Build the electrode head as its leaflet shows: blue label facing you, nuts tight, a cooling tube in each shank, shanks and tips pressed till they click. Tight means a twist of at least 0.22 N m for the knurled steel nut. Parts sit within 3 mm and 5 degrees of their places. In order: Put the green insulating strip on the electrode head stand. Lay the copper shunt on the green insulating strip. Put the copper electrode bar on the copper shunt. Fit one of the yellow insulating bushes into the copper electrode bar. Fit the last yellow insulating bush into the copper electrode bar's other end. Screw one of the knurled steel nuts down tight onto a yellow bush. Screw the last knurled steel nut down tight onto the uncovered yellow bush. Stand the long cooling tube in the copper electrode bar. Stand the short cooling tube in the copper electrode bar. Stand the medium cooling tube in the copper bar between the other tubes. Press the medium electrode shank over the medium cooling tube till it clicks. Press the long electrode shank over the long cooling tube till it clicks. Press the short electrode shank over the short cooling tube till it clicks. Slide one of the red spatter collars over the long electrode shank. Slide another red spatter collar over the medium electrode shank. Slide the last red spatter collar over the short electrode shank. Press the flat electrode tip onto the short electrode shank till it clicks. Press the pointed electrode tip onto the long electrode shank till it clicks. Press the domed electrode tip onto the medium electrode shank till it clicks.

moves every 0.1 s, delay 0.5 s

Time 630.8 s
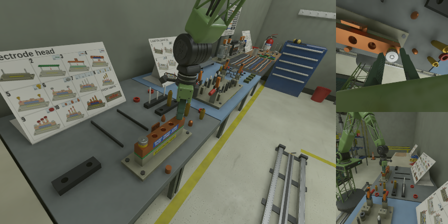C534 R519590375500600500493500600038e554428326

R500500500500460500500
R500500500500460500500
R500500500500460500500
R500500500500460500500
R500500500500460500500
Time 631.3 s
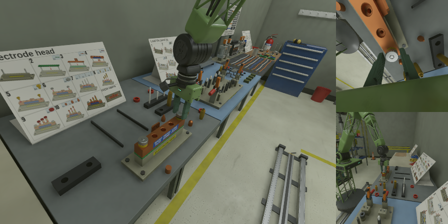C534 R520590375500600500432500573038e554428326

R500500500500460500500
R500500500500460500500
R500500500500459500500
R500500500500459500500
R500500500500460500500
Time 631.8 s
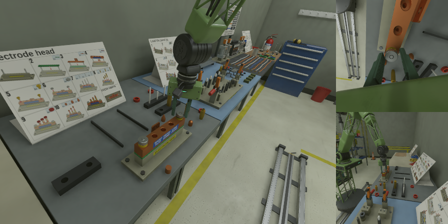C534 R520590375500600500400500507038e554428326

R500500500500460500500
R500500500501460500500
R500500500501460500500
R500500500500460500500
R500500500500460500500
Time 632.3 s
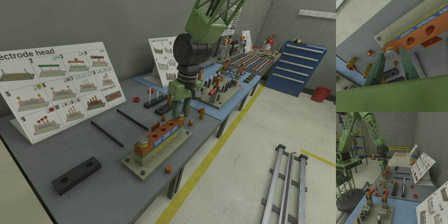C534 R520590375500600500423500436038e554428326

R500500500500460500500
R500500500500459499500
R500500500500459499500
R499500500500460500500
R500500500500460500500
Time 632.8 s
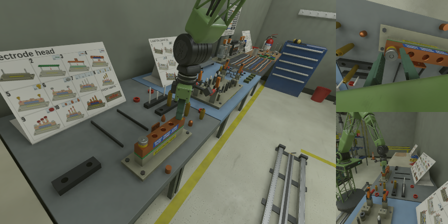C534 R520590375500600500487500401038e554428326

R500500500500460500500
R500500500500460500500
R500500500500460500500
R500500500500460500500
R500500500500460500500
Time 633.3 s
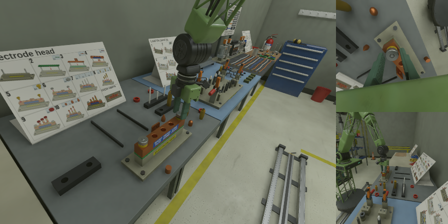C534 R519590375500600500559500419038e554428326

R500500500500460500500
R500500500500463500500
R500500500500478500500
R500500500500493500500
hold
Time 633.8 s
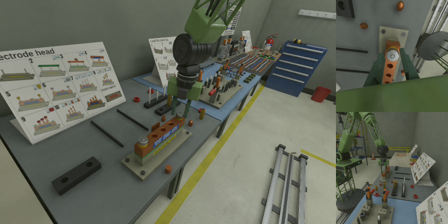C534 R519590375500600500599500488038e554428326

R500500500500500500462
hold
hold
hold
R499500500500504500500
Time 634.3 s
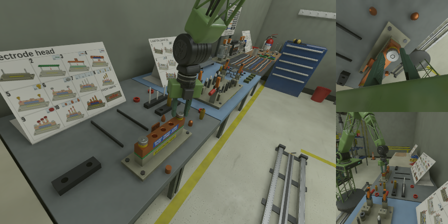C534 R519590375500600500597500523038e554428326

R499500500500519500500
R499500500500533500500
R499500500500539500500
R499500500500541500500
R499500500500541500500
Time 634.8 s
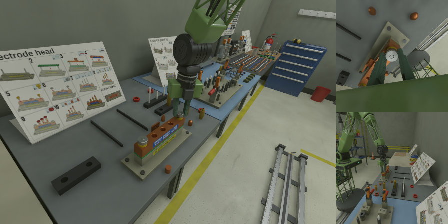C534 R520590375500600500598500521029e554428326

R498500500500541500500
R498500500500541500500
R498500500500541500500
R499500500500541500500
R498500500500541501500
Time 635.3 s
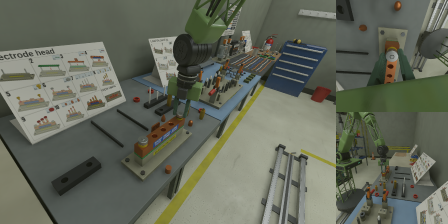C534 R520590375500600500589500455029e554428326

R498500500500541501500
R498500500500542500500
R498500500500542500500
R498500500500541501500
R498500500501541501500
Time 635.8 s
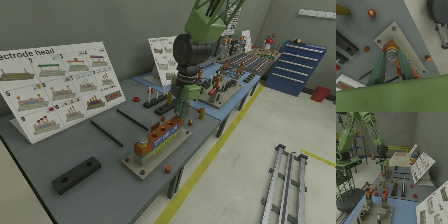C534 R520590375500600500534500406029e554428326

R498500500500541500500
R498500500500541500500
R498500500500541501500
R498500500501541501500
R499500500500541500500
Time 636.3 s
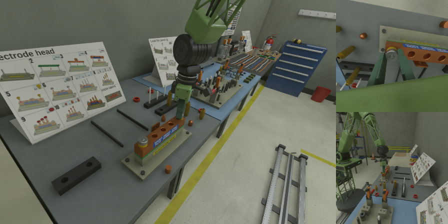C534 R520590375500600500467500406029e554428326

R499500500500541500500
R498500500500541500500
R498500500500541501500
R498500500500541501500
R499500500501541500500
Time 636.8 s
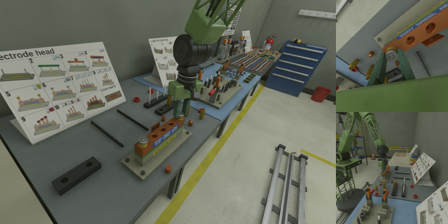C534 R520591375500600500408500460029e554428326

R499500500501541500500
R498500500500541501500
R498500500500541501500
R498500500500541501500
R499500500500541501500
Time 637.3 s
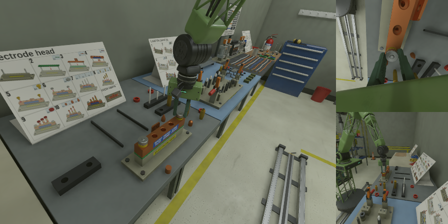C534 R520591375501600500406500534029e554428326

R499500500500542500500
R499500500500542500500
R498500500500541500500
R498500500500541501500
R498500500501541501500
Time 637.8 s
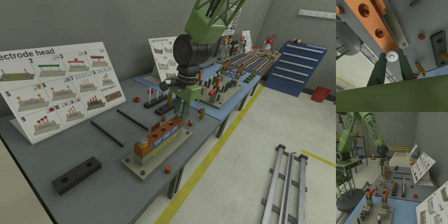C534 R520591375500600500455500589029e554428326

R499500500501540500500
R499500500500529500500
R499499500500513500500
hold
hold
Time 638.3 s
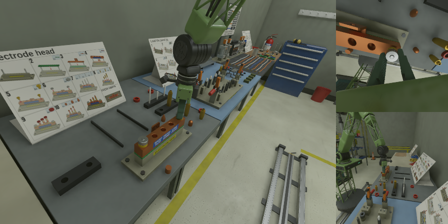C534 R520591375500600500521500598029e554428326

R500500500
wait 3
R500500500500500500510
R500500500500500500509
hold
hold
R500500500500497500500
